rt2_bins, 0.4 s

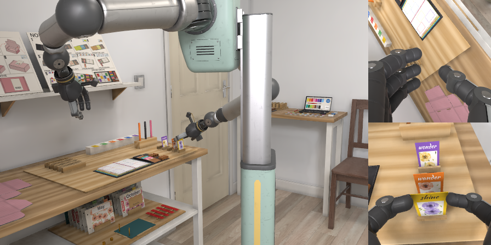R 294 -466 878, 78 -37 -51, -42 -91 1, 38, tips 0 -29 129, 23 92 138, 0 27 130, -23 91 138. L 490 154 1120, 7 -61 -79, -23 76 -60, 22, tips 0 21 145, 23 -19 146, 0 -19 146, -23 -19 147. Base. Camera -152 1266 1300, 23 -95 -19, -97 -23 -3

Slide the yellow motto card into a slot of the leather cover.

0 142 137 151 142 155 129 208 128 128 128 128 128 128 128 128 128 128 128 128 128 128 128 128 128 128 209 128 128 128 128 128 128 128 128 128 128 128 128 128 128 128
